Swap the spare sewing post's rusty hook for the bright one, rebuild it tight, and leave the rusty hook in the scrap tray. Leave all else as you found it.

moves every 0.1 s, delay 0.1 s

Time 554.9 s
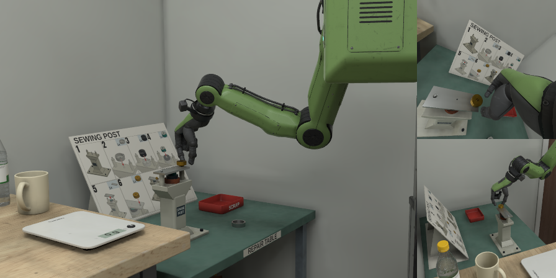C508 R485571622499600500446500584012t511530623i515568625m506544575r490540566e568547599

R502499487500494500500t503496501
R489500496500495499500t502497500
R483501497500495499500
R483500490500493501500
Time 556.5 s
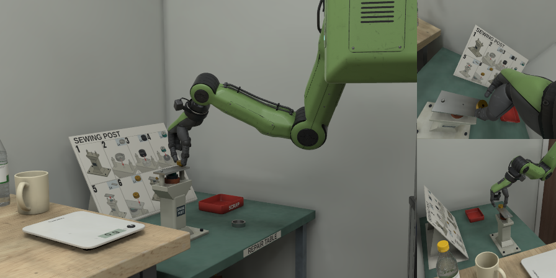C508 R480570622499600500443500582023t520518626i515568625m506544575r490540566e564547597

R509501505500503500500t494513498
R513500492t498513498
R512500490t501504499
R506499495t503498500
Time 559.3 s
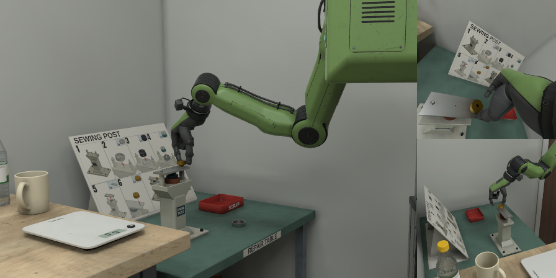C508 R482571626500600500447500585019t513522625i515568626m506544575r490540566e565546599

R517500480500496500500t500504499
R514499477500494500500t503498500
R501499486500494500500t503496501
R489500497500496499500
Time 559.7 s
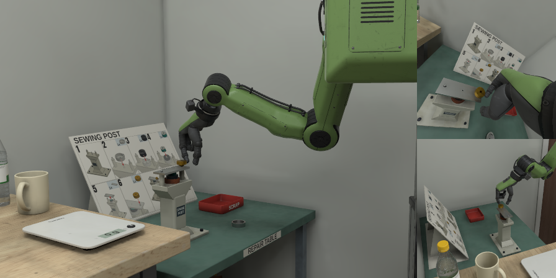C508 R487570618499600500442499581013t514528624i515568626m506544575r490540566e572548598

R483501497500495500500t501498501
R482500490500493501500
R488500483500492500500
R495500482500493499500i501492499
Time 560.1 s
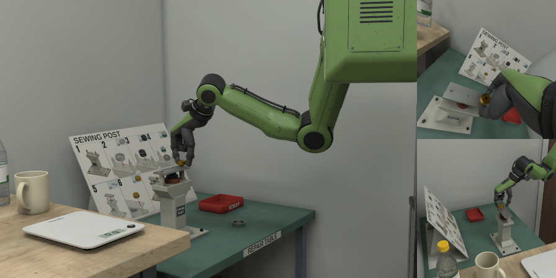C508 R481571616499600500435500576019t515525625i515574626m506544575r490540566e568549595

R495500497500498500500i501491498
R491500513500503500500
R496500517500506500500i500499500
R506501513500507500500i499501501
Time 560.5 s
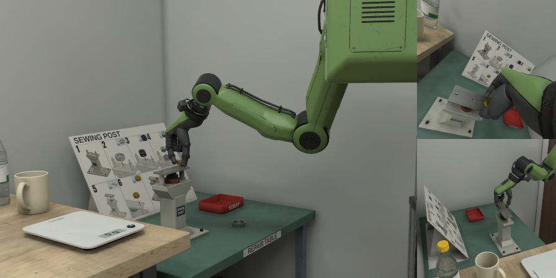C508 R479570617500600500434500576015t515525625i516566625m506544575r490540566e564549594

R508500507500505500500i499502501
hold
R501499500i500501500
hold
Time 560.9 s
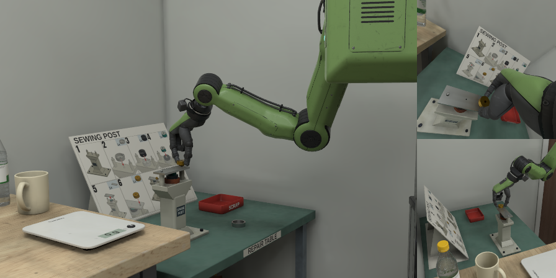C508 R481570619500600500439500579016t515525625i515568626m506544575r490540566e566548596

Rt500506500i500495500
R500501500t500507500i500494500
Rt500504500i500494500
Rt500505498i500495498m500500499
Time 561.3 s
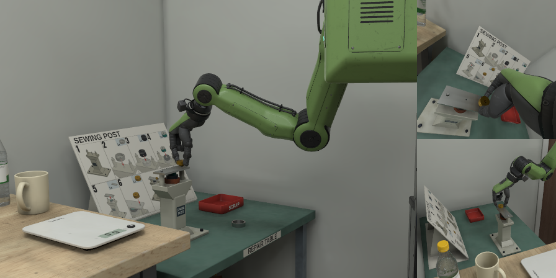C508 R481571619500600500439500579012t515527625i515566626m506544575r490540566e566548596

Rt500510497i501490497m500500497r500500498
R500501501t501515495i502486495r500500497
Ri502487496m500500497r500500497
Rm500500497r500500497
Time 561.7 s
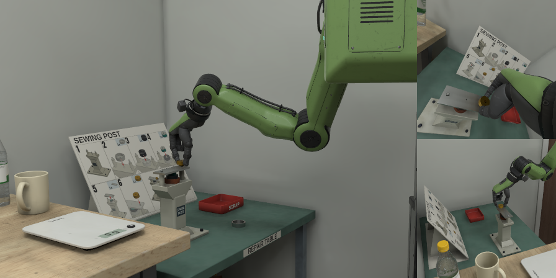C508 R481571619500600500439500579011t515528625i515564625m506544572r490540564e566548596

Rm500500497r500500497
Rm500500497r500500497
R500499500
R500498500500501500500m500500497r500501497
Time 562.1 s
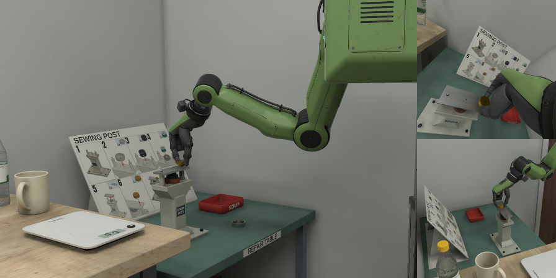C508 R481571619500600500439500579011t515528624i515564625m507544568r490540560e566548596

hold
R500498500m500500497r500501498
R500497500
R500497500m500501498r500501499
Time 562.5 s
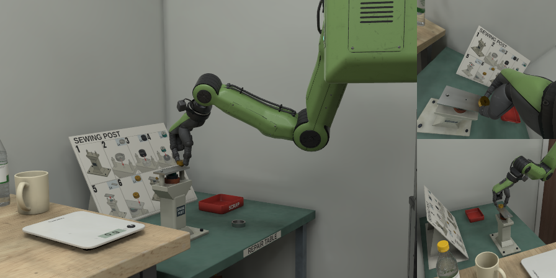C508 R481571619500600500440500580011t515528624i515565625m507544565r490542557e565548596

R500495500
R500492500500501500500
R500492499
R501491499500501500500
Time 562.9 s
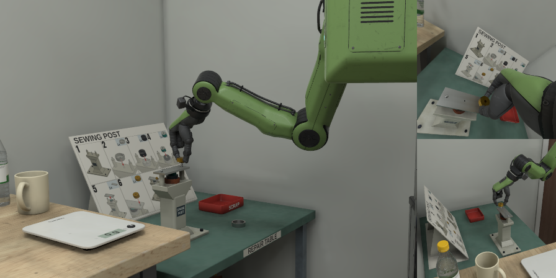C508 R481568620500600500440500580012t515529624i515565625m507545563r490542557e565548597

R505489495500501500500
R511490490
R520500482500497500500
R526512475500492500500
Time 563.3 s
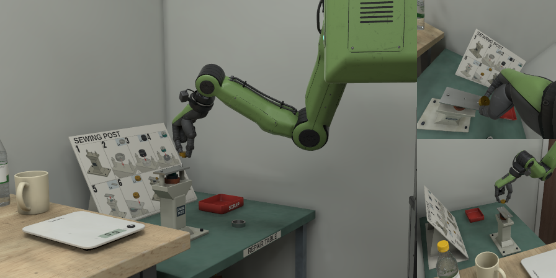C508 R484565616500600500441500580011t515529624i515565625m507545563r490542556e565548597

R528523470500488500500
R525530469500485500500
R517536472500484500500
R510540475499484500500
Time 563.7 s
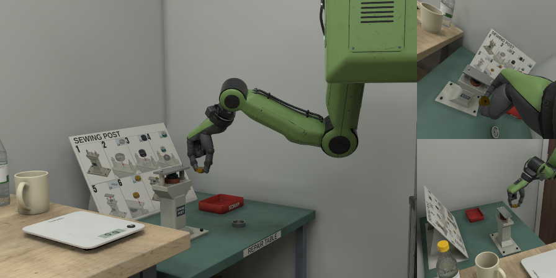C508 R495575604500600500426499568011t515529624i515565625m507545563r490542556e581552591

R503545477499485500500
R499547479500485500500
R497548480500487500500
R497548481500489500500
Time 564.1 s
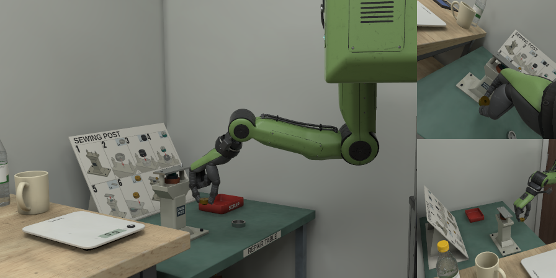C508 R496595595500600500413500549011t515529624i515565625m507545563r490542556e591555581

R497545484500491500500
R498540488500494501500
R498532493500496501500
R499525497500498500500
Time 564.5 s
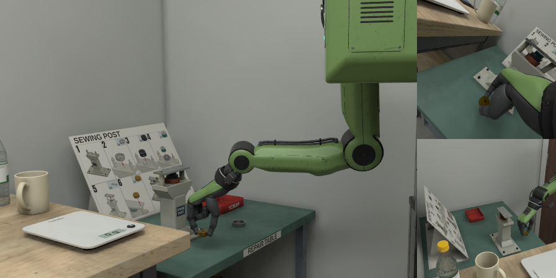C508 R495614589500600500408500538011t515529624i515565625m507545563r490542556e591557572

R500517499500499500500
R500511499
R500506500
R500503500
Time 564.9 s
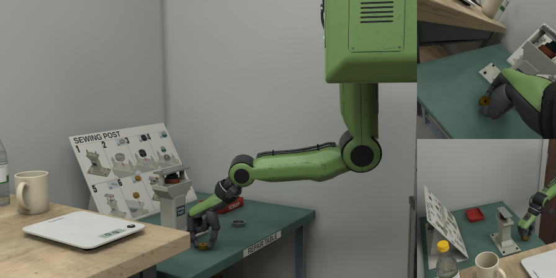C508 R495620588500600500407500537011t515529624i515565625m507545563r490542556e589557570

R500501500500500500500
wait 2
R500500500t500507498i501493498
R500499500t500501500i500500501
R500497500t500499500i500501500
R500494500t500497500i500502500
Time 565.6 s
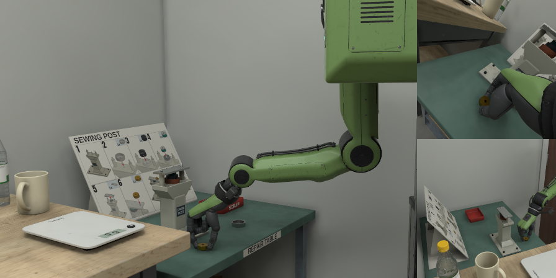C508 R495621588500600500407500537013t515528624i515566626m507545563r490542556e589557570

R500489500t500496500i500503499
R500485500500501500500t500493500i500507500m500500502r500499502
R501481500t500493500i500508500m500499506r500499505
R500480500500501500500i500505500m500500506r500498506
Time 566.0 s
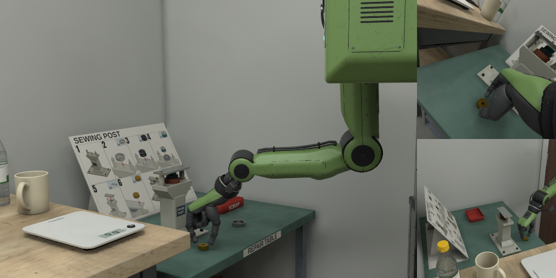C508 R495616589500600500407500537020t515523624i515570625m507545564r490542557e590557570

R500487500m500500506r500499506
Rm500499505r500499504
Rr500500503
hold
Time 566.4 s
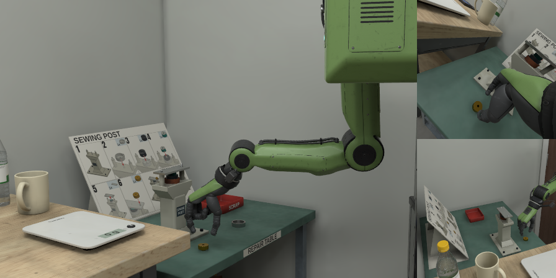C508 R495611589500600500408500538026t515519624i515575625m507544572r490540564e591557571

hold
Rt500496501i501505501m499500505
Rt500487501i503515501m498505523
Rt500478500i505520500m498529544
Rt500476498i506522498m501552542
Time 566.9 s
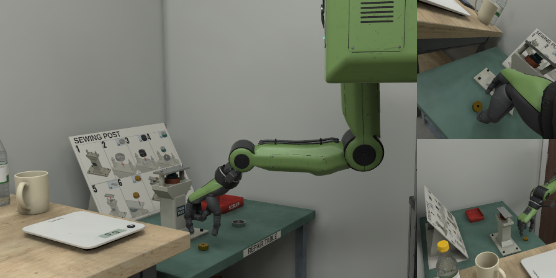C508 R495611589500600500408500538035t515513625i516582627m505543583r490540566e591557571

Rt500482498i504512499m502551525
Rt500491498i504508498m501535506
Ri502503499m500516500
hold
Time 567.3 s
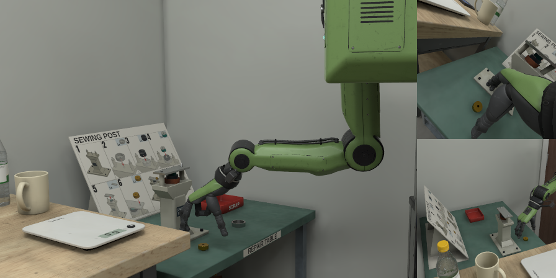C508 R495611589500600500408500538096t515488623i523604625m507600626r490540566e591557571

R500498500t500505501i500497500m500496500
R499489500t500513501i500490500m500488500
R499479501500501500500t500516501m500488500
R498469502501502500500t500513500i501494498m500488500
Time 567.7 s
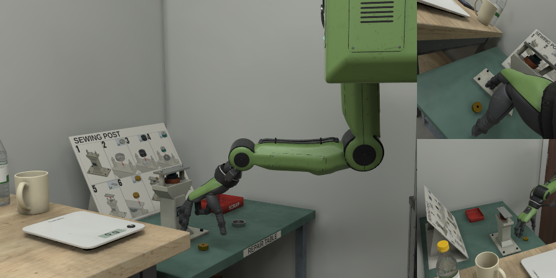C508 R495609589500600500408500538089t515494624i523597627m506600625r490540566e591557571

R497461504501502500500t500510500i500492499m500488500
R495456505501503500500i500495500m500495500
R494453506501504500500i500494500m500495500
R492452508501505500500t500503500i500498500m500499500
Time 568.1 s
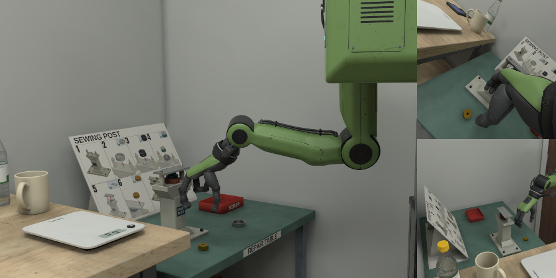C508 R493593590499600502409499542062t515509624i523587625m506586625r490540566e589556575

R489453510501506500500t500507500i500497500m500496500r500500498
R484457516501508499500t500501500m500499500r500499500
R480463522501509499500t500498500r500500501
R474474527501509500500r500500501
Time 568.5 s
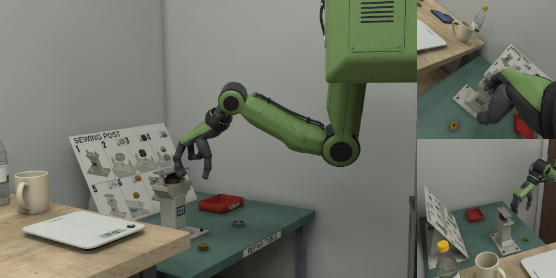C508 R489573595499600503413498550054t515514624i523583625m506583625r490540565e577555582

R470485531502508500500
R473496529501506500500
R480504523501504500500
R489506513
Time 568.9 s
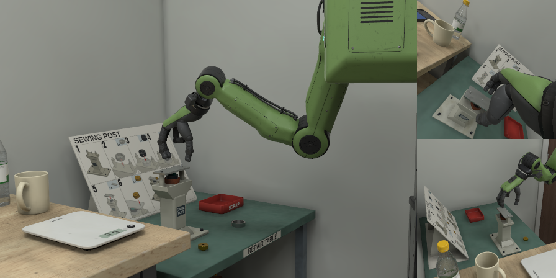C508 R477565607501600505420498560057t515511624i523583625m506583625r490540566e563551589

R497505505
R501503501
hold
hold
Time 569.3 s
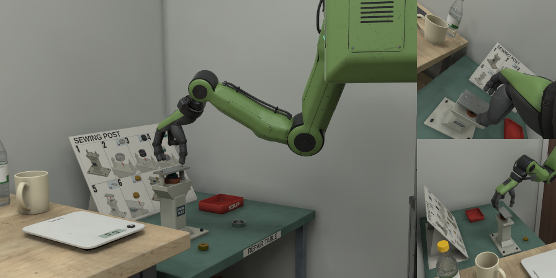C508 R474568611501600505421497561057t515511624i523583625m506583625r490540566e561550590

hold
R500509500500499500500t500505500i500495500m500495500
R500518500500498500500
R500517500t500505500i500495500m500495500
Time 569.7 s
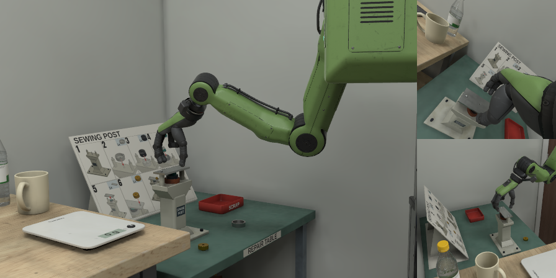C508 R475570611500600506420497560052t515513624i523580625m506580625r490540566e562551590

R500512500500499500500t500504500i500495500m500495500
R499506499t500504500i500495500m500495500
Rt500504500i500495500m500495500
R500500500t500504500i500495500m500495500
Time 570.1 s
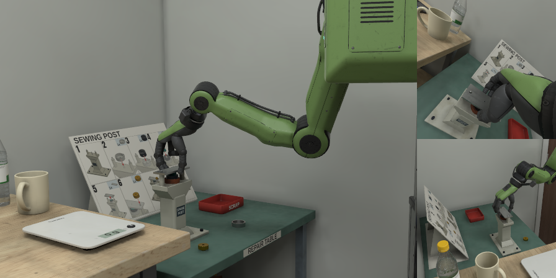C508 R474575611500600505419497559040t515519624i523574625m506574625r490540566e564551589

Rt500504500i500495500m500495500
Rt500503499i500499499m500499499
Rt500507498i500498499m500498498r500500498
Rt501511498i500497499m500496498r500500497
Ri499496500r500500497
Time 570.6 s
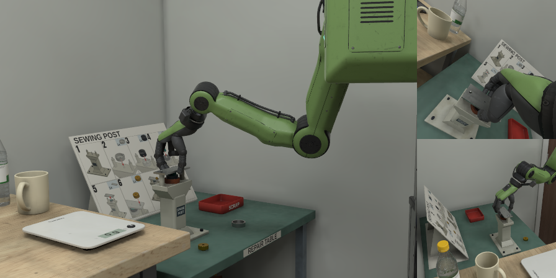C508 R474575611500600505419497559037t515520624i524572625m506572625r490540565e564551589

Ri499495499m500495499r500500497
Rr500500497
Rr500500497
R500497500r500501497
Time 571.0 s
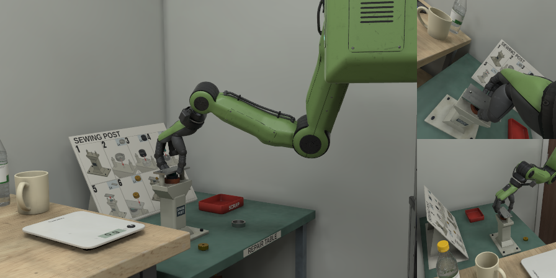C508 R474575611500600505419497559036t515521624i523572625m506572625r490540561e564551589

R500493499
R500490499500501500500r500501497
R500488500
R500486500500502500500
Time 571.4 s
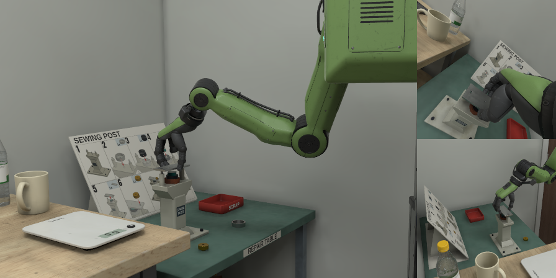C508 R475572611501600505420497560036t515521624i523571625m506572625r490541557e563551589

R501485499r500501499
R504484495
R510485489500499500500
R520494479500495500500
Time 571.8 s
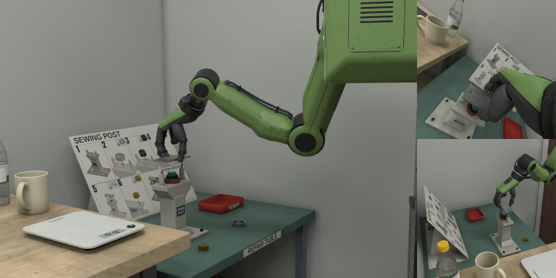C508 R476566610500600505421497561036t515521624i523571625m506572625r490542556e561550590

R529506470500492500500
R531519467500489500500
R529530469500488500500
R522540476500488500500
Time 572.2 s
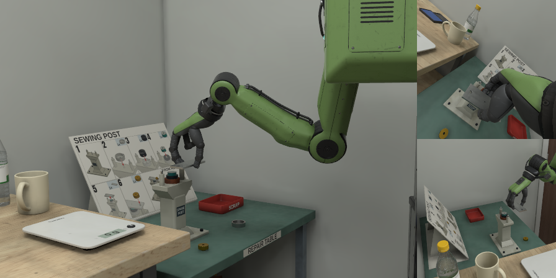C508 R487570597500600506413497550036t515521624i523571625m506572625r490542556e573554585

R515547483500490500500
R510552488499492500500
R506553491500493500500
R505551493500494500500
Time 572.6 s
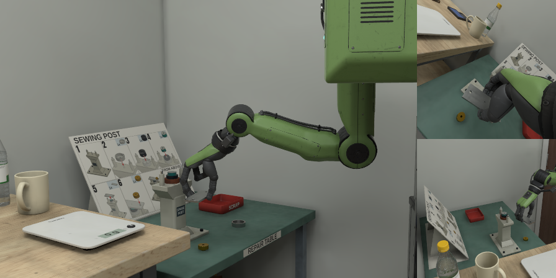C508 R494591591499600505407497537036t515521624i523571625m506571625r490542556e588556576

R505548494500495500500
R504541496500497500500
R502532498500498500500
R501518498
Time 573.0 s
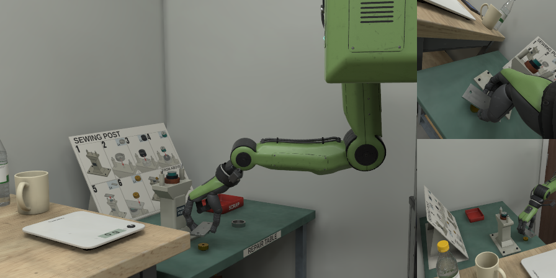C508 R495611589499600505405497531036t515521624i523571625m506571625r490542556e592557571

hold
hold
hold
hold
R500506500500500500500
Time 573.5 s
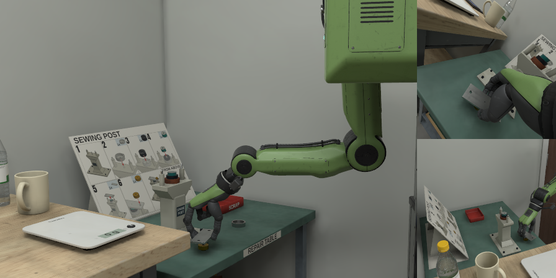C508 R495614588499600505405497530036t515521624i523571625m506571625r490542556e592557570

R500512500
R500512500500499500500
R499507500
R500504500
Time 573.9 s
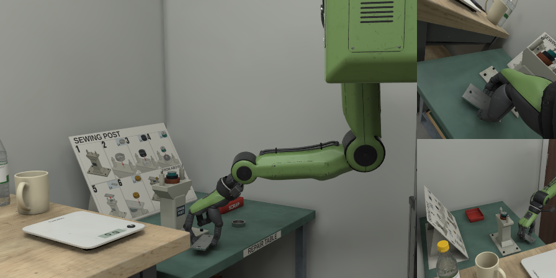C508 R495618589499600505405497530036t515521624i523571625m506571625r490542556e591557570

R500502500t499509499r500501500
hold
R500500500
hold
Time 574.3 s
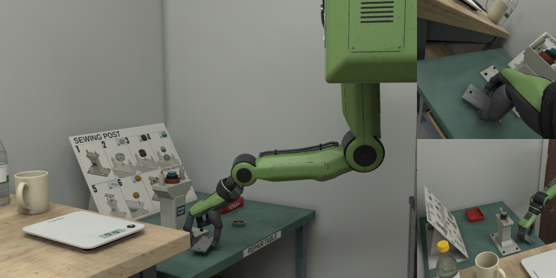C508 R495619589499600505404497529036t514520624i523571625m506571625r490543556e591557570

hold
Rt500505499i500498500m500498499
R500499500t501500500i500500501m500499500
R500497500t500498500i500501500m500501500
R500494500t500497500i500503500m500503500
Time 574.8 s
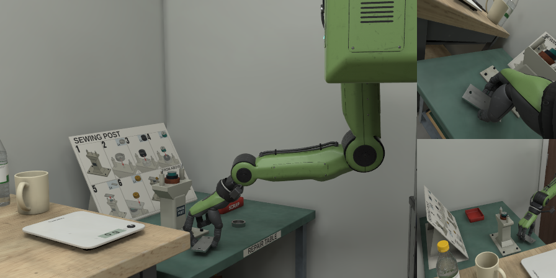C508 R495619589499600505404497530038t515519624i524572626m506572625r490543556e591557570

R500489500t500497500i500504500m500504500
R500485500500501500500t500493500i500508500m500508500r500499502
R500481500i500507500m500508500r500498506
R500480500500501500500m500505500r500497507
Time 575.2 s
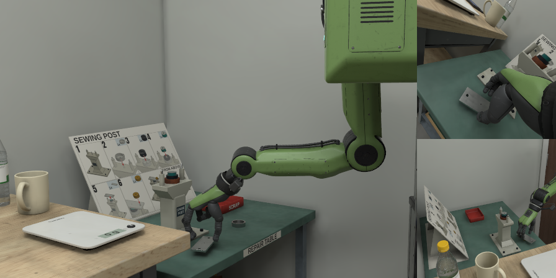C508 R495614589499600505405497530050t515514625i524579625m506579625r490543557e591557570

R501487499i500502500r500498506
R501496499r500499504
Ri500501500
hold
Rr500500501
